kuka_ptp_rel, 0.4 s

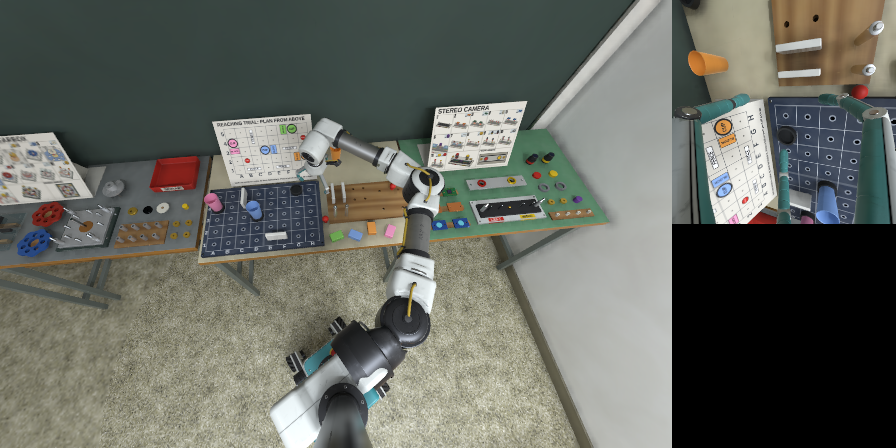R joints 92 57 -86 81 -106 84 89, 660 -383 147, 27 -16 -95, -40 88 -26, 117, tips 0 -65 199, 56 33 199, -56 32 200. Torso joints 347. Base. Head -36 62. Camera 64 -47 1033, 38 -27 -89, -59 -81 0

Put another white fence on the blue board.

PTP_REL {A1 -0.82, A2 1.72, A3 1.59, A4 -4.59, A5 3.69, A6 2.42, A7 8.00}
GRIP(117.7)
